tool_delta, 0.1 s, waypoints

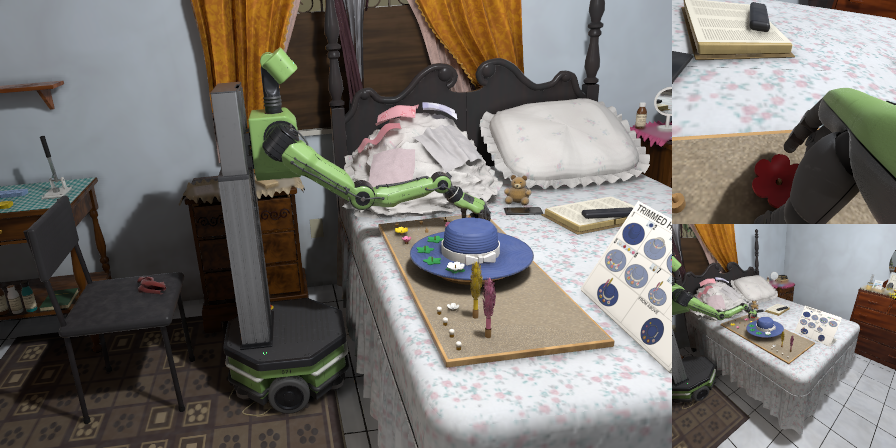R 467 827 2075, 20 93 32, 91 -5 -41, 44, tips 15 6 125, 15 87 125, 6 43 75, -10 40 66. Base. Camera 872, -3 36 93, 100 7 0

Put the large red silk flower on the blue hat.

R500501500500500500471t500512500i500486500m500500500r500500500 B500500500
